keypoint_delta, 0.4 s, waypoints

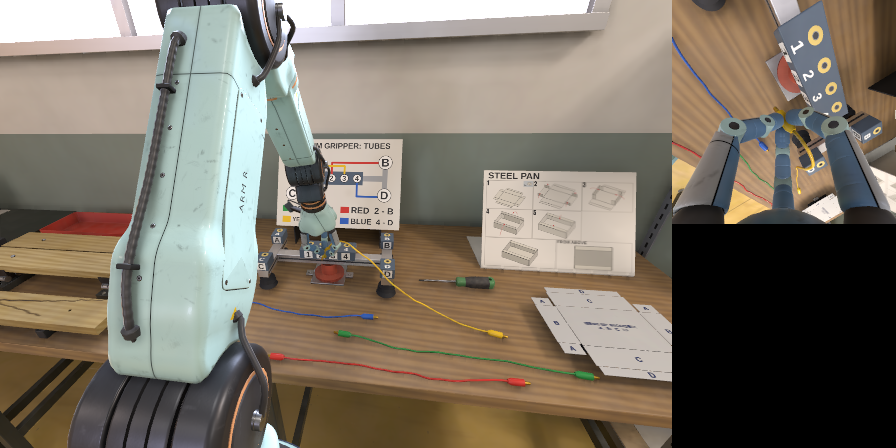R -43 437 679, 11 97 23, 90 -19 38, 8, tips 0 -9 144, 12 4 145, -13 5 145. Base. Camera 578, -1 47 88, 100 3 0

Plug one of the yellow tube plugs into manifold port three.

R482494522558486523539479520t500501499i492498497m508498497
